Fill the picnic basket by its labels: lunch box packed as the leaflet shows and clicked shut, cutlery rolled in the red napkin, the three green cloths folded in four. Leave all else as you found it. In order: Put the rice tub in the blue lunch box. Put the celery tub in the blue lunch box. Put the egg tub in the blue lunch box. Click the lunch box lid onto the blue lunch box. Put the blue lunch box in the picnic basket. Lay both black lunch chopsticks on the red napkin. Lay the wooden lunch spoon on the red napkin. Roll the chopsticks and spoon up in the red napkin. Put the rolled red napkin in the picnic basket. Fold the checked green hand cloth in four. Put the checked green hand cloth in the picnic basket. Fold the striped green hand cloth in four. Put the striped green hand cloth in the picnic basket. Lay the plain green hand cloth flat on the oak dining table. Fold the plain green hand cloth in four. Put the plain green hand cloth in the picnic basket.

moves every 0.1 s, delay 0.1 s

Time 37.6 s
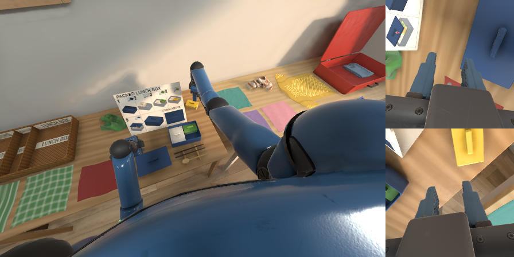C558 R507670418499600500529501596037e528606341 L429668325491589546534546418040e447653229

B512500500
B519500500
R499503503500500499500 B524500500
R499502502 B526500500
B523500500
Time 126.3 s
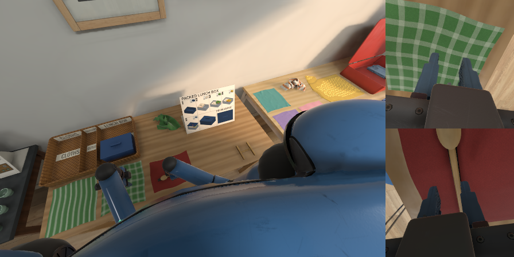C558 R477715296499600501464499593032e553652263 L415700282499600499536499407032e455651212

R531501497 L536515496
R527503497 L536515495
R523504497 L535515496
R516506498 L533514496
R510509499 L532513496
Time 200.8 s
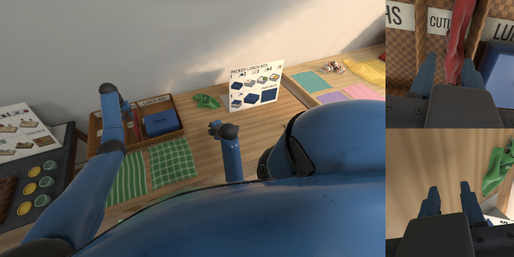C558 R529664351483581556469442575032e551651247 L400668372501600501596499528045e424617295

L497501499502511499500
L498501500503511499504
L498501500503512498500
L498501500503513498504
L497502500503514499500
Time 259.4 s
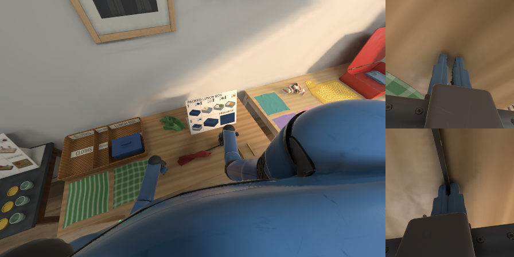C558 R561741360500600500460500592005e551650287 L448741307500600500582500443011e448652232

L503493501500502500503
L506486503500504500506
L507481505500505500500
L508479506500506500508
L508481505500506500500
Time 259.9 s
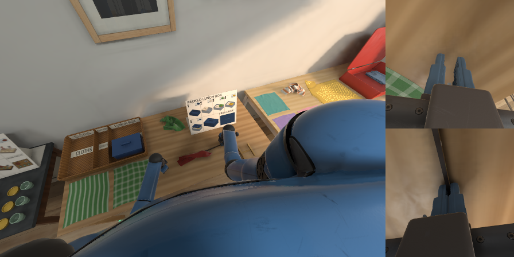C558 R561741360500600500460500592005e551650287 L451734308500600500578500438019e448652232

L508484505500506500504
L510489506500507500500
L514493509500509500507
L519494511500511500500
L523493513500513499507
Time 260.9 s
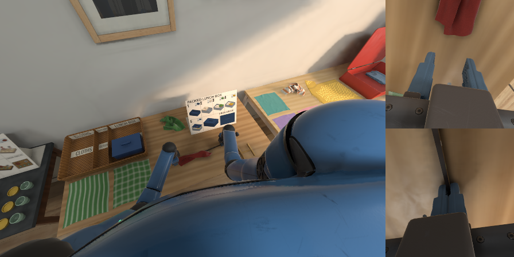C558 R561741360500600500460500592005e551650287 L471723321500600500545500411047e451651243

L516495509500509500500
L509497505500505499500
hold
L500499500500500500500
hold
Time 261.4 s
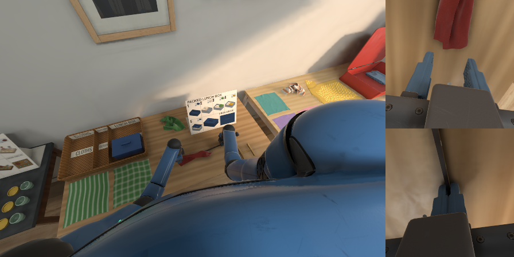C558 R561741360500600500460500592005e551650287 L477721324500600500535500406047e454650248

L500501500
L501509503
L503517507500500500497
L504522509
L504525510
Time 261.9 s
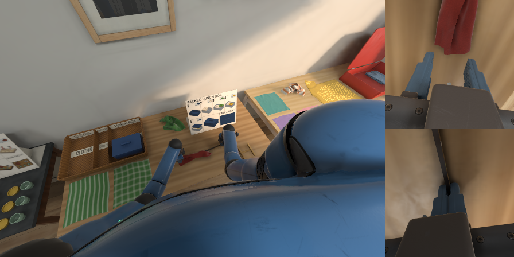C558 R561741360500600500460500592005e551650287 L478727326500600500535500406046e455649251

L504524509
L503519508
L502512504
L500507501
L500506500
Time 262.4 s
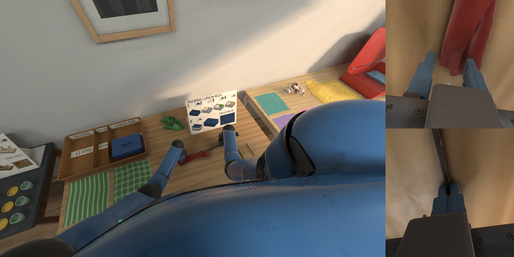C558 R561741360500600500460500592005e551650287 L479737330500600500535500406044e458646260

L500506500
L500506500
L500505500
hold
L500501499
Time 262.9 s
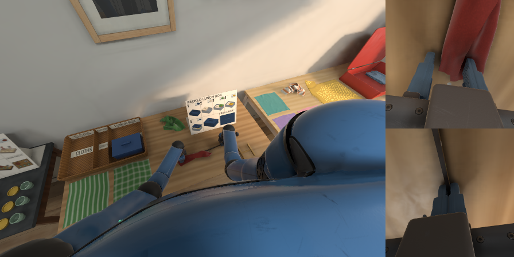C558 R561741360500600500460500592005e551650287 L479740330500600500535500406044e458645262

hold
hold
L500499500500500500491
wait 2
L499500500
hold
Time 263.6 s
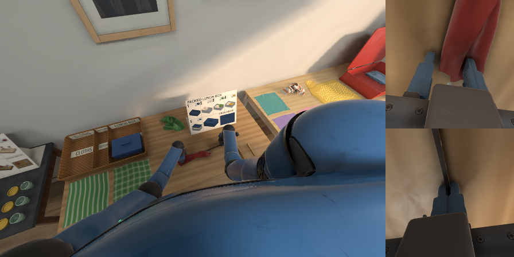C558 R561741360500600500460500592005e551650287 L479740330500600500535500406036e458645262

L500500500
L500500500500500500491
hold
L500499501500500500490
hold
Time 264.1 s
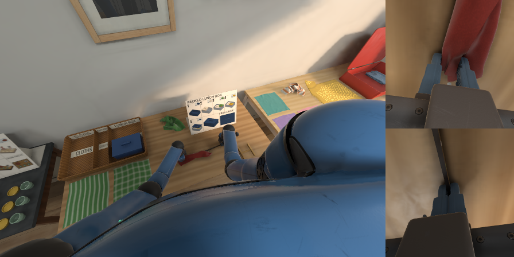C558 R561741360500600500460500592005e551650287 L479740330500600500535500406026e458645262

hold
hold
L500500500500500500492
hold
hold
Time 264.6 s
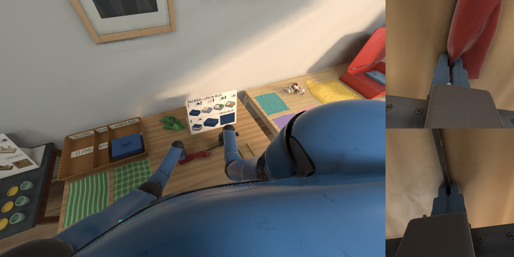C558 R561741360500600500460500592005e551650287 L479740330500600500535500406008e458644263

L500499500
L500499501
hold
hold
hold
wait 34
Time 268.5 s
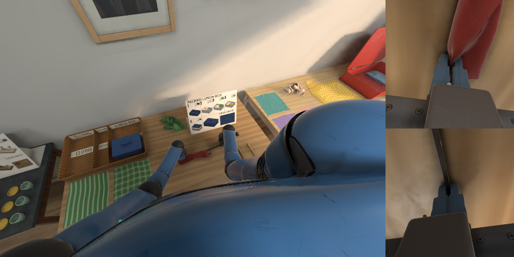C558 R561741360500600500460500592005e551650287 L479740331500600500535500406008e459644263

hold
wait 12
L498496500
L497493500
L496493500
L497493500
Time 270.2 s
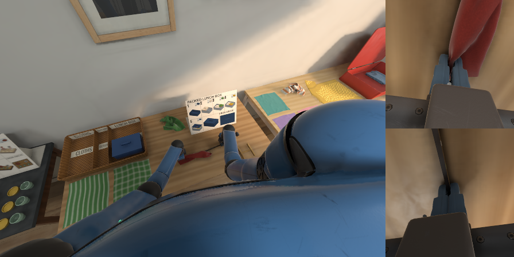C558 R561741360500600500460500592005e551650287 L478738331500600500535500406008e458645261

L498495500
hold
L500500500
hold
hold
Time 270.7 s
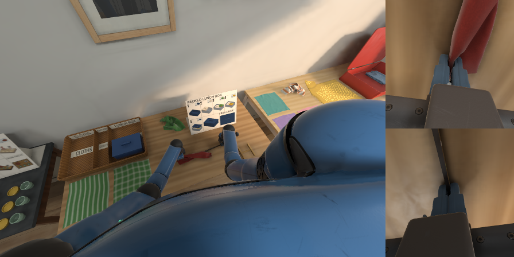C558 R561741360500600500460500592005e551650287 L478737331500600500535500406008e457645261

hold
L495500498
L491499497
L488499495
L485500494
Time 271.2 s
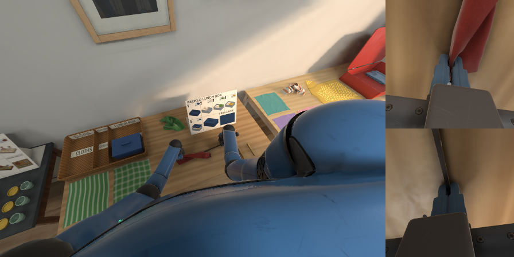C558 R561741360500600500460500592005e551650287 L476737330500600500534500406008e456646259

L483499494
L482499493
L482499493
L480500493
L480499493
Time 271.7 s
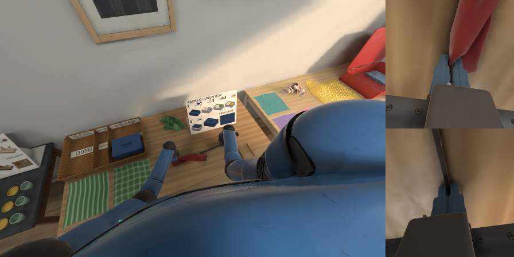C558 R561741360500600500460500592005e551650287 L466736327500600500535500406008e453648253

L480499492
L481499493
L482500493
L483499494
L484499494
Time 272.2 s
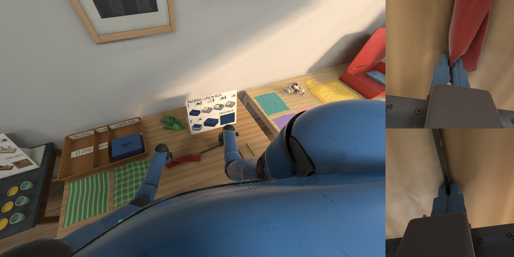C558 R561741360500600500460500592005e551650287 L456736323500600500534500406008e449650248

L487500495
L490499497
L495499498
L498500499
hold
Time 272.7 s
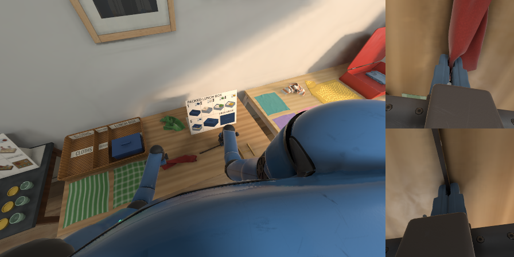C558 R561741360500600500460500592005e551650287 L449736321500600500534500406008e448651245

hold
hold
hold
R500501500500501500510
R500501500500501500503
R500500500500500500509
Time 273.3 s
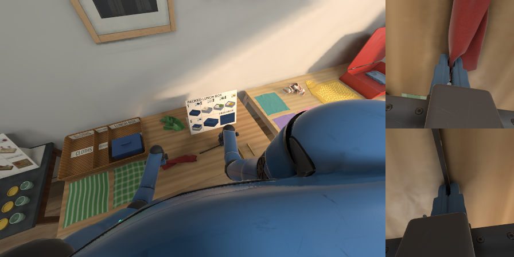C558 R561741360500600500461500592005e551650287 L449736321500600500535500406008e448651245

hold
hold
hold
R500500499500500500505
hold
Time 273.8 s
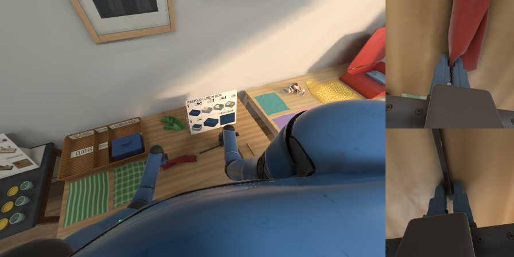C558 R561741360500600500461500592019e551650288 L449736321500600500535500406008e448651245

hold
hold
R499490500
R497481499500500500505
R495479497
R493482495
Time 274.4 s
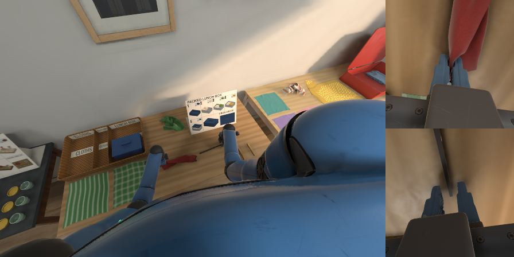C558 R560736359500600500461500592024e551651284 L449736320500600500535500406008e448651245

R489487494
R484491492500501500504
R479494489
R475496487500501501504
R471496485
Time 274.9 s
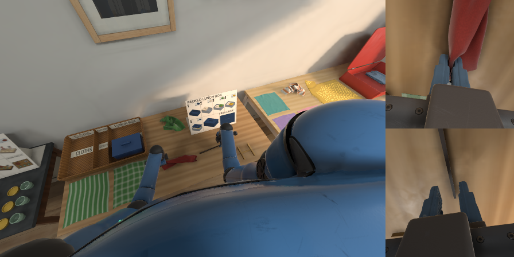C558 R552730355500600500462500592032e549652276 L449736320500600500535500406008e448651245

R468495483500501500503
R467495482
R466495481499501500504
R465495481499501501500
R465495482500501501504
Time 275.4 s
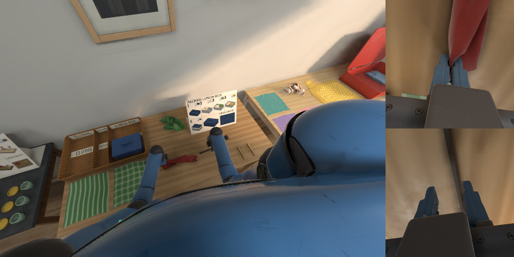C558 R534727345501600500463500593039e548653267 L449736321500600500535500406008e448651245

R466495482
R467495483500501501500
R470496484
R473496486500501500504
R476497488
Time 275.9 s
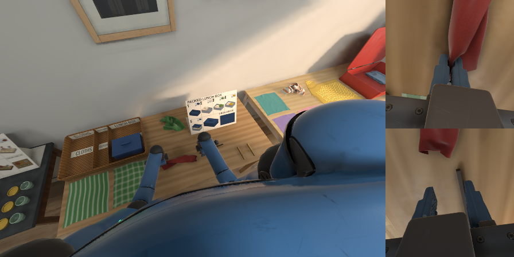C558 R516725335500600500465500594047e549653264 L449736321500600500535500406008e448651245

R480497490
R488498494499500501500
hold
hold
hold
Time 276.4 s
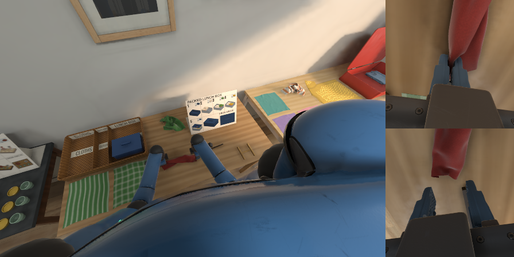C558 R509724332500600500466500594047e549653264 L449736321500600500535500406008e448651245

R500501499500504500500
R500504497500507500497
R499506495500509500500
R499506495500511500500
R499507495500513500500
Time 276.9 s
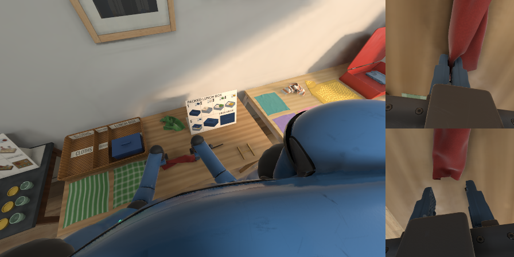C558 R508726330500600500477500597047e549653263 L449736321500600500535500406008e448651245

R499508494500514500500
R499508493500514500497
R499507494500514500495
R499507494500513500500
R499507494500511500500
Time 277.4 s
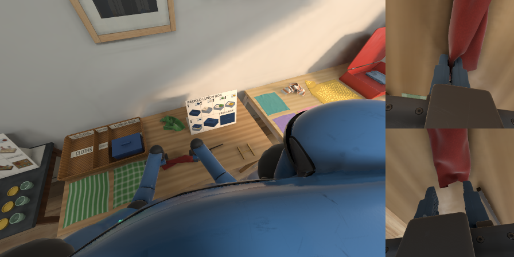C558 R508730328500600500501500600039e550652262 L449736321500600500535500406008e448651245

R499506495500510500500
R500504497500508500500
R500502499500504501500
hold
R500500500500500500500
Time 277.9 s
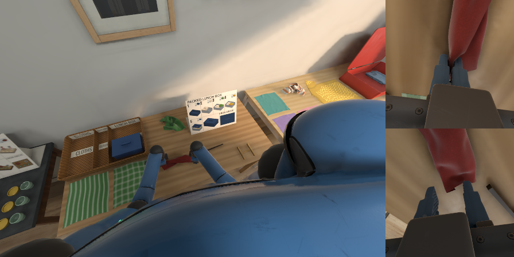C558 R508732325500600500517500599039e551652262 L449736321500600500535500406008e448651245

hold
R500500500500500500497
R500502499
R501506499
R501508498500500500497
R501509498
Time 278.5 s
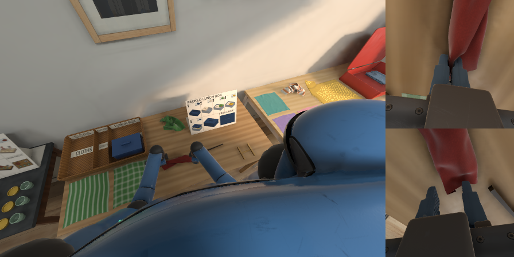C558 R508734325500600499517501598035e551652262 L449736321500600500535500406008e448651245

R501509499
R501507499
hold
hold
hold
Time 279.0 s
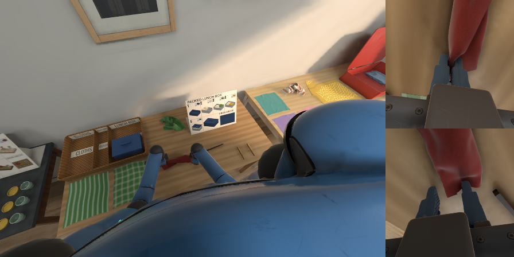C558 R508738324500600500517500598035e550652262 L449736321500600500535500406008e448651245

R500500500500500500490
hold
hold
hold
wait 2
R500500500500500500492
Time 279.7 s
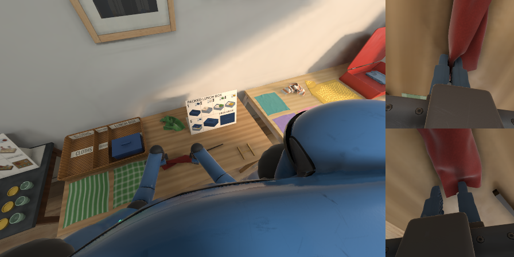C558 R508738324500600500517501598025e550652262 L449736321500600500535500406008e448651245

hold
hold
hold
R500499500500500500491
hold
R500500500500500500503
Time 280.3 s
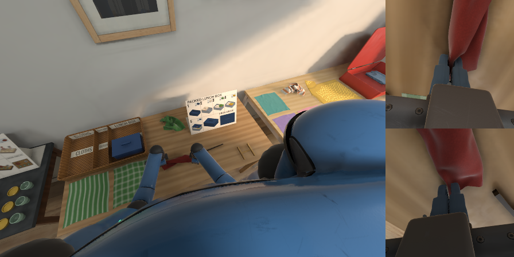C558 R508738325500600499517501598006e550652262 L449736321500600500535500406008e448651245

hold
R500500500501500500495
hold
hold
hold
hold
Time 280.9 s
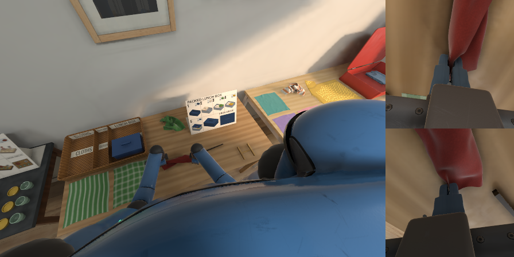C558 R508738325500600500517500598002e550652262 L449736321500600500535500406008e448651245

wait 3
R499494504500497500500 L500496500
R498489509500493500500 L499493502
R497487511500491500500 L499491503
R497486512500490500500 L499490503
R497485513500490500500 L499490502
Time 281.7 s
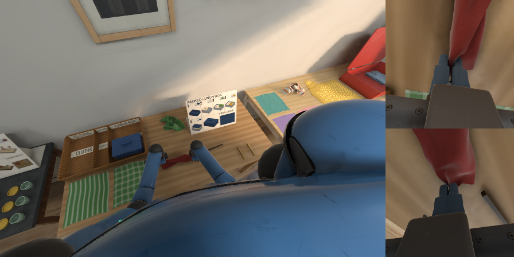C558 R507732329499600500504500600002e549653264 L449732322500600500535500406008e448651245

R497486513500490499500 L499490502
R497487511500490499500 L499490503
R497489510500492500500 L499491503
R497491511500494500500 L499492502
R497492511500493500500 L499492502
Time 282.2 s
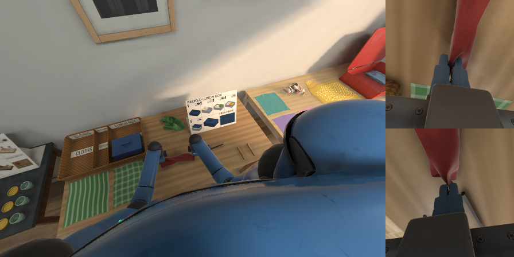C558 R506726335500600500489500599002e547652267 L448727323500600500535500406008e448651245

R496492511500492500500 L499492503
R495492512500491500500 L499491503
R496492513500491500500 L499490503
R496492513500491500500 L499491503
R496493512500492500500 L499492503
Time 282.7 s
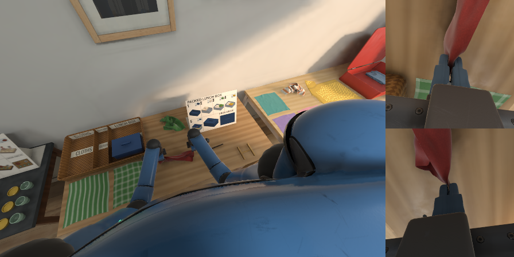C558 R503722342500600500473500596002e544652273 L448722324500600500535500406008e448651245

R496494510500494500500 L499492502
R498496505500497500500 L500495501
R499498502
hold
hold
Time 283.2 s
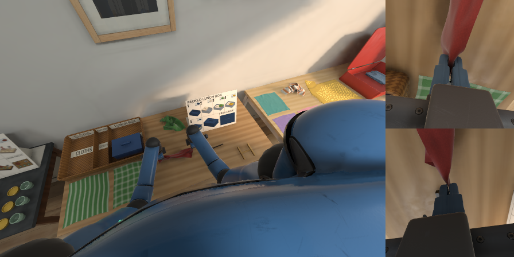C558 R502720345500600500466500594002e542652277 L447720325500600500535500406008e448651246

hold
hold
hold
R499500500 L501507497
R498499501500499500500 L502514494
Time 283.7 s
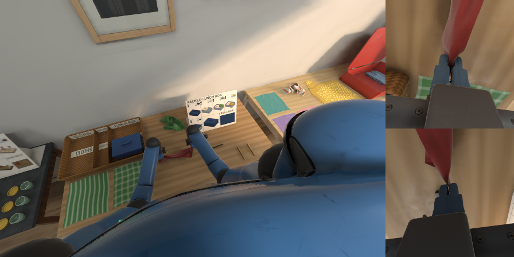C558 R502720345500600500466500594002e542652277 L448720325500600500535500406008e448651246

R497498502 L503519492
R497498502 L503522491
R496498502 L503524490
R496498502 L504524490
R497498502 L503521492
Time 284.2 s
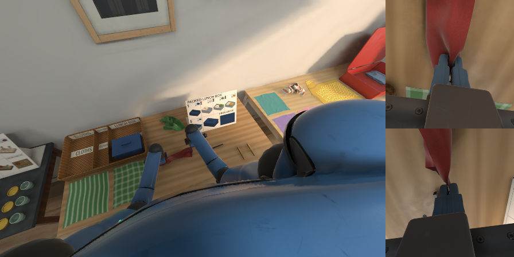C558 R500719347500600500465500594002e541651278 L449732320500600500534500406008e448651244

R498499501 L502516494500500500503
L501508496
L501502498500500500519
hold
R500499500
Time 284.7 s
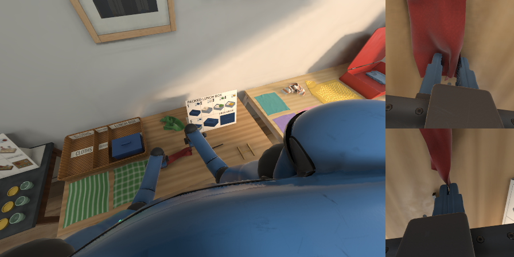C558 R499719347500600500465500594002e540651279 L450738318500600500534500406027e448651243

hold
L500500500500500500511
hold
L500498501
R498499502 L500492501
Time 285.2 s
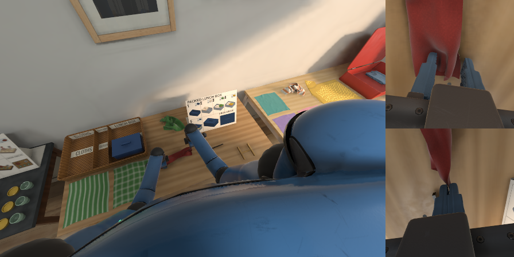C558 R499719347500600500465500594002e540651279 L450738318500600500535500406038e448651243

R496497505 L500486500
R495495507 L500482499
R495495507 L500480499
R496496506 L500481499
R497496505 L500484500
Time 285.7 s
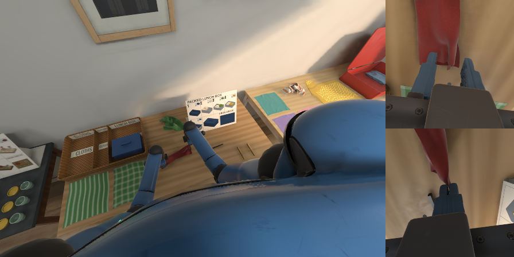C558 R497717350500600500465500594002e538650282 L450729318500600500535500406038e448651241

R498498503 L500491500
hold
hold
hold
hold
L502504498
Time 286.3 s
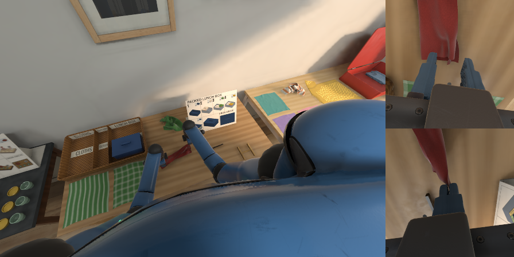C558 R496716351500600500465500594002e537650283 L450726318500600500534500406038e448652240

L504508496
L505511494
L506512494
L506511494
L504508495
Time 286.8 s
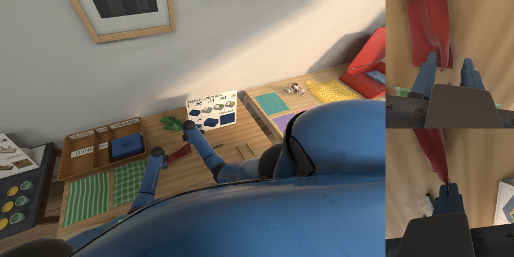C558 R496716351500600500465500594002e537650283 L453732316500600500534500406038e448652239

L502504497
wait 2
L500500500
hold
L499503502
L498506505500500500497
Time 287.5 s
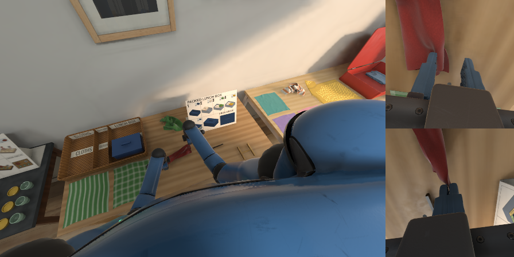C558 R496716351500600500465500594002e537650283 L453733315500600500534500406038e448652239

L497507506
L497508506500500500496
L497508506
L497506506
L498503503
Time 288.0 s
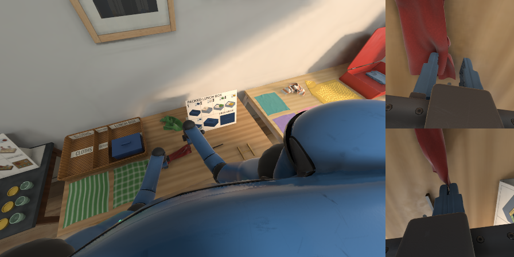C558 R496716351500600500465500594002e537650283 L452738318500600500534500406034e448651243

hold
hold
hold
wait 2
L500500500500500500490
L500500500500500500490
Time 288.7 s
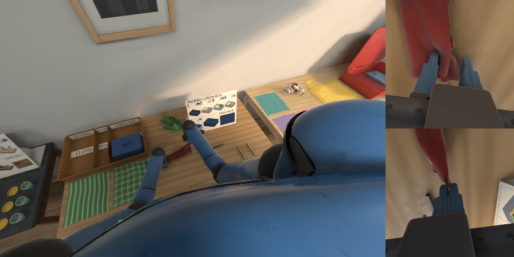C558 R496716351500600500465500594002e537650283 L451738318500600500534500406034e448651244

L500499500500500500490
hold
L500500500
hold
L501500500501500500490
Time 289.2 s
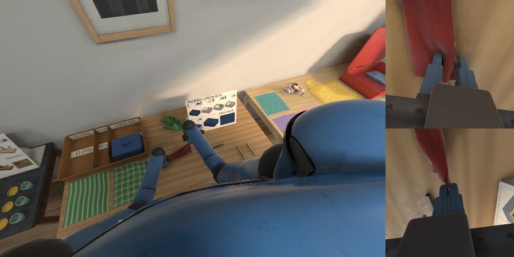C558 R496716351500600500465500594002e537650283 L451738318500600500534500406024e448651244

L500499500501500500490
L500499500500500500490
hold
hold
L500500500500500500503
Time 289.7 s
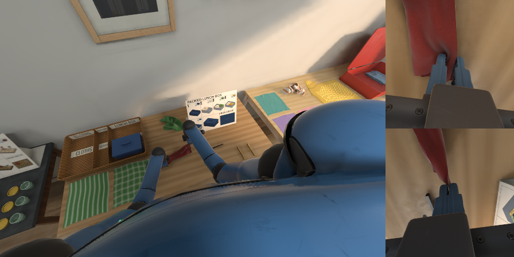C558 R496716351500600500465500594002e537650283 L451738318500600500534500406014e448651244

L500500500500500500494
hold
hold
hold
L500499500500500500492
hold
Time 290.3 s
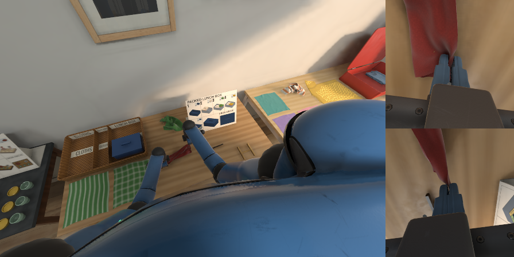C558 R496716351500600500465500594002e537650283 L451738319500600500534500406007e448651244

L500500500500500500495
hold
hold
hold
hold
hold
